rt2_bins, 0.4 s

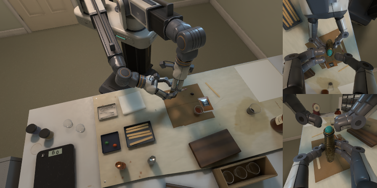R 348 572 115, -41 85 -34, 90 44 1, 20, tips 0 -19 144, 12 17 146, -12 19 146. L 347 574 170, -1 -1 -100, -95 -30 2, 20, tips 0 19 130, 12 -18 131, -12 -18 131. Camera 733 647 728, -41 -28 -87, -52 85 -3

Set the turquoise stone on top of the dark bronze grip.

0 128 128 128 128 128 128 245 128 128 128 128 128 128 128 128 128 142 132 128 128 128 128 215 128 128 128 128 128 128 128 128 128
